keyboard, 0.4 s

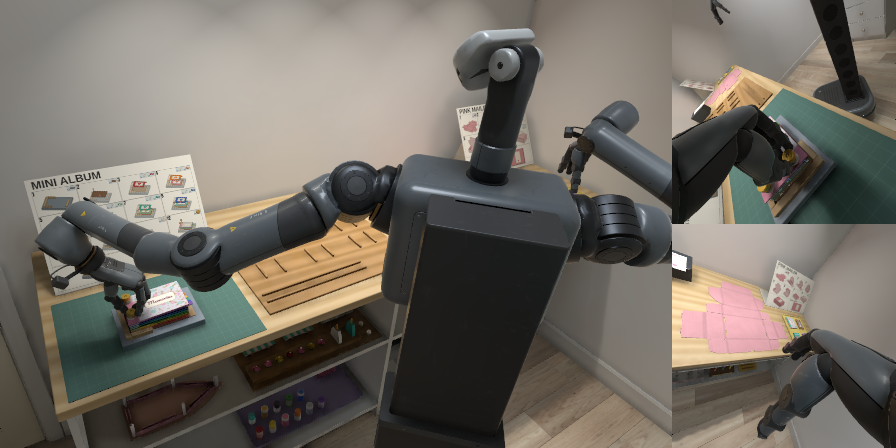R 653 509 1124, 0 100 0, 22 0 98, 96, tips 17 -13 122, 29 106 123, 6 107 125, -18 107 121. L -417 763 817, 0 100 1, -96 1 -29, 9, tips 11 -32 123, 25 -61 126, 6 -55 124, -14 -43 56. Base. Camera 847, 4 52 85, 100 -7 0

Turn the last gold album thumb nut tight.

L> z7 thumb 0 5 0 index 0 -5 -1 middle 0 -5 0
